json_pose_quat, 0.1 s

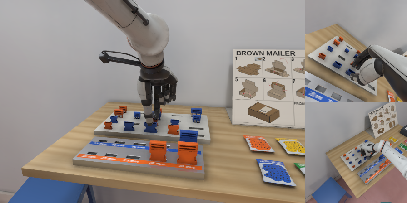R 641 -269 70, 3 -1 -100, 99 -12 4, 23, tips 21 44 176, 33 89 178, 9 89 177, -14 57 93, -31 56 84. Base. Camera 3 -318 318, 95 7 -30, 7 -100 -1
{"arm": {"position": [0.641, -0.269, 0.070], "rotation": [0.014, 0.749, 0.662, 0.011], "gripper": 0.023, "thumb": [0.021, 0.044, 0.176], "index": [0.033, 0.089, 0.178], "middle": [0.009, 0.089, 0.177], "ring": [-0.014, 0.057, 0.093], "little": [-0.031, 0.056, 0.084]}, "base": [0.000, 0.000, 0.000]}

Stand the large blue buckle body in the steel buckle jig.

{"arm": {"position": [0.640, -0.268, 0.058], "rotation": [0.013, 0.749, 0.662, 0.011], "thumb": [0.022, 0.044, 0.176], "index": [0.034, 0.089, 0.178], "little": [-0.030, 0.056, 0.084]}}
